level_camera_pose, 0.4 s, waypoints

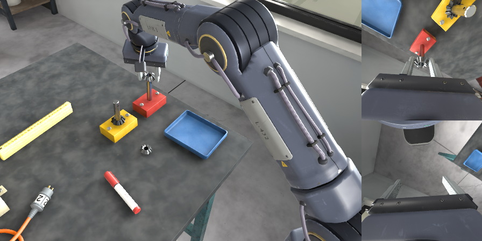R 501 285 501, 0 100 0, -100 0 8, 110. L -64 530 694, 3 97 25, -99 0 12, 39. Camera 1506, 4 71 70, 100 -6 0
R625571375500600500400500508110 L484633423503597525401500512039

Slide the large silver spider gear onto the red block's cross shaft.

L484634424503597526401500512024
